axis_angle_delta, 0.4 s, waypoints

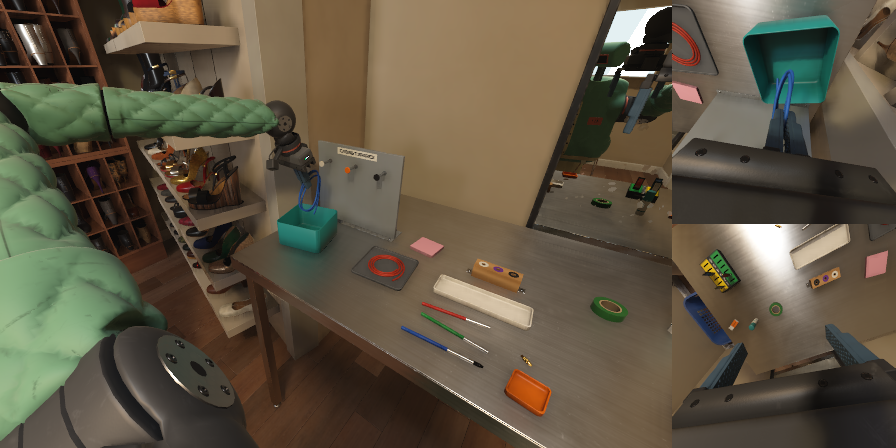R 877 52 412, 0 0 -100, 0 100 0, 110. L 600 731 198, 38 3 -92, -9 100 0, 4. Camera 122 74 514, 59 64 -49, 74 -67 0

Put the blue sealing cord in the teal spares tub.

right position: 0.0 0.0 0.0; rotation: 0.81 -0.58 -0.03 0.1
left position: -0.5 0.7 -0.2; rotation: -0.07 0.97 -0.21 2.2; gripper: 0.0
